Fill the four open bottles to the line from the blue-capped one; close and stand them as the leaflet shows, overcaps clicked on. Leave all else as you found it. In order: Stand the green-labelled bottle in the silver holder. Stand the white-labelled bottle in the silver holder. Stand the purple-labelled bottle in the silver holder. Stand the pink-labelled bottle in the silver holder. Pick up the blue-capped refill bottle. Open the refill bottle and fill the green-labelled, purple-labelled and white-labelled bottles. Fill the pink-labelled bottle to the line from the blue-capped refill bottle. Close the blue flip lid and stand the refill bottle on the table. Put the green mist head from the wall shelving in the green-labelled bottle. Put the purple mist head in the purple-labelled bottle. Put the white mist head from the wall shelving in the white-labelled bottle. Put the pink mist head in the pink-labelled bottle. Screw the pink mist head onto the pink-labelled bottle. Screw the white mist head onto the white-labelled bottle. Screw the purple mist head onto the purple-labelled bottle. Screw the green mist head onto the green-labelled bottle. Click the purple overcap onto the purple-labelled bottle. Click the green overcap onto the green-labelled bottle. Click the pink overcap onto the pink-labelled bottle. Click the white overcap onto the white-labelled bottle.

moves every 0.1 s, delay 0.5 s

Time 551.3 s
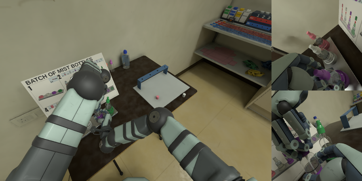C548 R443650341421524556558500582026t514519605i521558606m506558605r492537546e519592299 L445638339503600504550495587007t514474604i523445606m505465600r491464547e465556303 E500548

Lt498507500i497493499m501470502r501501505
Lt499502500i498498500m499476501r501501504
Rt502528491i498488496 Lt499500500i499503500m498497501r500501503
Li500504500m498508501
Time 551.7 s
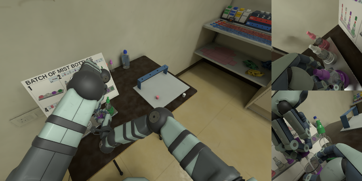C548 R443650341421524556558500582026t512519605i521557606m506558605r492537546e519592299 L445638339503600505550494587016t515478604i523440606m506458600r491465548e465556303 E500548

Lr500500501
L501498498
hold
hold
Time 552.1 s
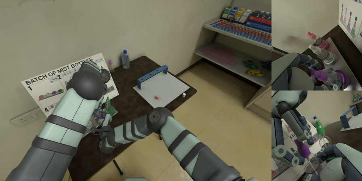C548 R443650341421524556558500582025t512519605i521556606m506558605r492537546e519592299 L445638339503600505550494587043t513486604i520432605m507428604r492466553e465556304 E500548

L501499499500499500500
L501500499499491500500
L500501499499480500500
L499501499499467500500
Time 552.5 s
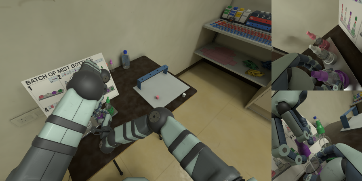C548 R443650341421524556558500582025t512519605i520557606m506558605r492537546e519592299 L445638339503600505550494587037t513485604i520436605m505435605r492466555e465556304 E500548

L499500499498457499500
L499499499498451499500
L500499499499451499500
L501500499499452499500
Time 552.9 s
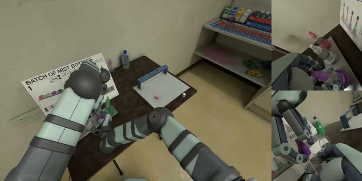C548 R443650341421524556558500582025t512519605i520557605m506558605r492537546e518592299 L445638339503600504545495589037t513485604i520436605m505436605r492466555e461556305 E500548

L501500499499452500500
L501499499499452500500
L500499499499452500500
L500499499500452500500e475479483
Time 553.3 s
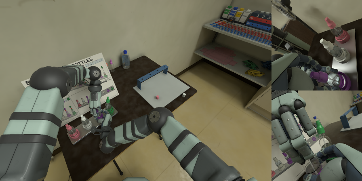C548 R443650341421524556558500581025t513519605i520557605m506558605r492537546e519592299 L444638339501600502487498599037t513485604i520436605m505436605r492466555e439555306 E500548

L500499499501452500500
L500499499501452500500
L500499500501452500500
L500499500501451500500
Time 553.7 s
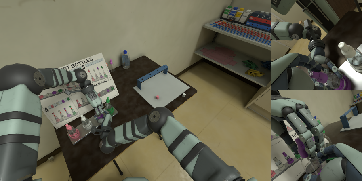C548 R443650341421524556558500582025t513519605i520557605m506558605r492537546e519592299 L445638339499600500424499565037t513485604i520436605m505436605r492466555e426549302 E500548

L500499500501452500500
L500499499501452500500
L501499499501451500500
Rt503527491i498487496 L501499500501452500500
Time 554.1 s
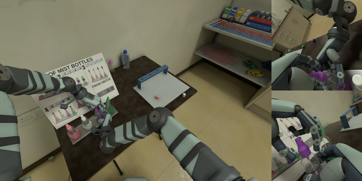C548 R444650341421524556558500582025t513519605i520557605m506558605r492537546e519592299 L444638339499600499400499498037t513485604i520436605m505436605r492466555e416540294 E500548

L501499500501453500500
Rt502525492i498488496m499489497 L502498500501469500500
Rt501520494i499491497m499491498 L502498501501489500500
Rt501523493i498489497m499490497
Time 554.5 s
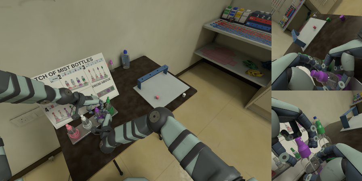C548 R444650341421524556558500582025t513519605i520557605m506558605r492537546e519592300 L444639339500600499434499425037t513485604i520436605m505436605r492466555e415530287 E500548

Rt501525492i498488496m499489496
Rt501523493i498489496
Rt500521494i499489497m500490497
Rt501523493i499488497m500489497
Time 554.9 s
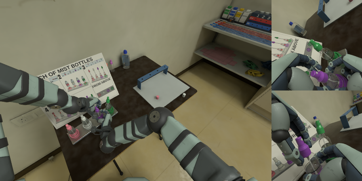C548 R443650341421524556558500582025t513519605i520557605m506558605r492537546e519592299 L444638339500600499480499402037t513485604i520436605m505436605r492466555e422527288 E500548

Rt501526491i498487496m500488496
Rt501525492
Rt501526492i498487496
Rt501527491i498486496
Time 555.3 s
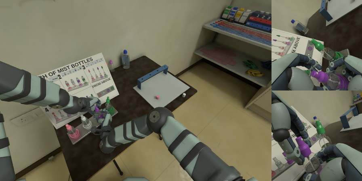C548 R444650341421524556558500581025t513520605i520557605m504558605r492537546e519592299 L444638340500600499482499402037t513485604i520436605m505436605r492466555e423527288 E500548

hold
hold
hold
Lt500498500i499503500m500502500
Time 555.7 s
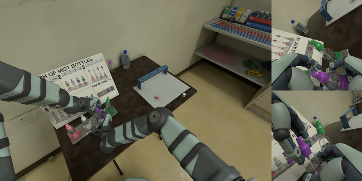C548 R443650341421524556558500582025t513520605i520557605m505558606r492537546e519592299 L444638340500600499482499402037t513485604i520436605m505436605r492466555e423527288 E500548

Lt500496500i499504500m500504500
Li500504500
Lt500496500i500504500m500504500
Lt500496500i500504500m500504500
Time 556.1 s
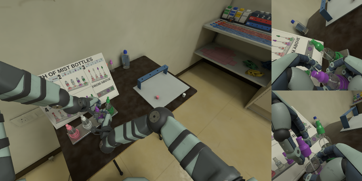C548 R443650341421524556558500582025t513520605i520557605m505558606r492537546e519592299 L444638340500600499482499402037t513485604i520436605m505436605r492466555e423527288 E500548

Li500504500m500504500
Lt500497500i500504500m500504500
Lt500496500i500504500m500504500
Li500504500m500504500
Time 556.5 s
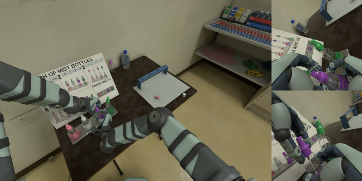C548 R443650341421524556558500582025t513520605i520557605m505558606r492537546e519592299 L444638340500600499482499402031t513483604i520440605m505439605r492466555e423527288 E500548

Lt500496500i500504500m500504500
Rt500526491m500487495 Lt500501500i500499500m500504500
Lm500504501
Lm500504501
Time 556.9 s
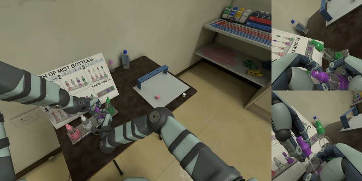C548 R443650341421524556558500582025t513520605i520557605m505558606r492537546e519592299 L444638340500600499482499402022t513479604i520445605m505444605r492466555e423527288 E500548

Lm500505500
Lt500495499i500502500m500502499
Lt501488497i499505498m500503497r500500498
Lt501487497i499506498m500503497
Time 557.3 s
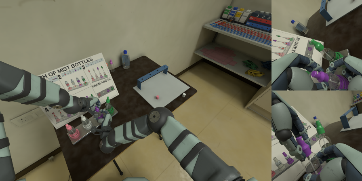C548 R443650341421524556558500582025t513520605i520557605m505558605r492537546e519592299 L444638340500600499482499402017t513477605i520446606m505448605r492466555e423527288 E500548

Lt501488497m500505498r500500498
L501499499t501487496i499506498m500506497r500500498
Lt501484495i499507498m500507497r500500498
L501499499500504500500r500500498
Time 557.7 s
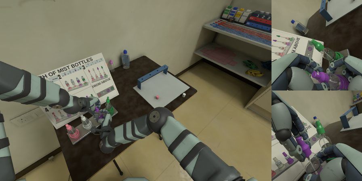C548 R443650341421524556558500582025t513520605i520557605m505558605r492537546e519592300 L444638340500600499482499402017t513478604i520446605m505452606r492466555e423527288 E500548

L501499499500513500500r500500498
L501499499500520500500i499508498m499507497r500500498
L500499499500523500500e480509497
L501499499500523500500r500499498
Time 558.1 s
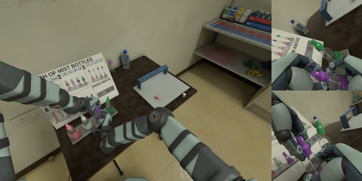C548 R443650341421524556558500582025t513520605i520557605m505558605r492537546e519592300 L444638340500600499482499402014t513476604i520447605m505451605r492466552e423527288 E500548

L501499499500524500500
L501499499500524500500
L500500499500523500500r500499499
L500500499500518500500
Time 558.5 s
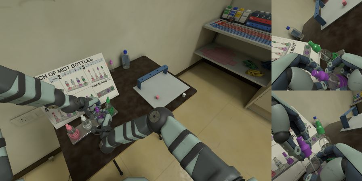C548 R443650341421524556558500582025t513520605i520557605m505558605r492537546e519592300 L444638340500600499465499406013t513475604i520447605m505451605r492466550e419528287 E500548

L501499499500509501500
hold
R501499499 L501499499500499500500
hold
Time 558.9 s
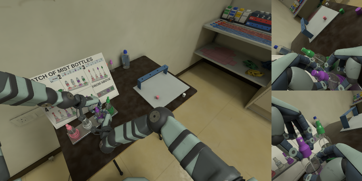C548 R443650341421524556558500581025t513520605i520557605m505558605r492537546e519592300 L444638340500600500435500424013t513475604i520447605m505452605r492465548e413531287 E500548

hold
hold
hold
Rt500520494i500491497m499491497
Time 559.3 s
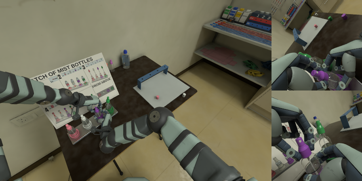C548 R443650341421524556558500581025t512520605i520557605m505558605r492537546e519592299 L444638340500600500423499436013t513475604i520446605m505452605r492464548e413532288 E500548

Rt500522494i499490497m499490497
Rt500520494i499491497 L501499499500501500500
Rt500520495m500491497 L501499499500509500500
Rt501522494i499490497m500489497 L501499499501518500500
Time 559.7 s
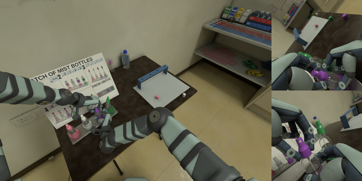C548 R443650341421524556558500581025t512520605i520557605m505558605r492537546e519592299 L444638340500600500424500435013t513475604i520447605m505452605r492464548e413532287 E500548

Rt501520495i499491498m500490497 L500499500501523500500
L501499499500524500500
L501499499500523500500
Rt501521494 L501499499500523500500
